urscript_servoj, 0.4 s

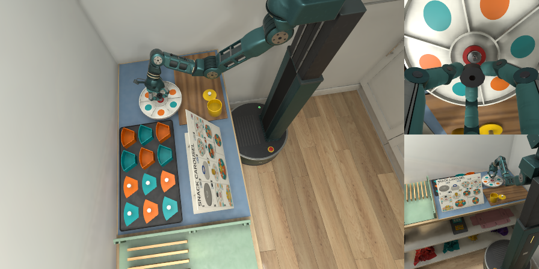R joints 7 44 74 31 -91 135, 637 -10 85, 0 0 -100, -69 -72 0, 27, tips 0 -21 151, 20 11 151, -19 11 151. Torso joints 669. Base. Camera 434 668 1117, 1 -37 -93, -99 14 -6
servoj([0.1198, 0.7740, 1.2888, 0.5397, -1.5917, 2.3595])
rq_move(209)
set_thumb([0.000, -0.021, 0.151])
set_index([0.020, 0.011, 0.151])
set_middle([-0.019, 0.011, 0.151])
set_torso([0.669])
set_base([0.000, 0.000, 0.0000])

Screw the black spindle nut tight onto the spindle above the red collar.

servoj([0.1281, 0.7755, 1.2317, 0.5434, -1.5391, 2.3164])
rq_move(235)
set_thumb([0.000, -0.006, 0.145])
set_index([0.000, 0.000, 0.140])
set_middle([0.000, 0.001, 0.141])
set_base([0.000, 0.000, 0.0006])
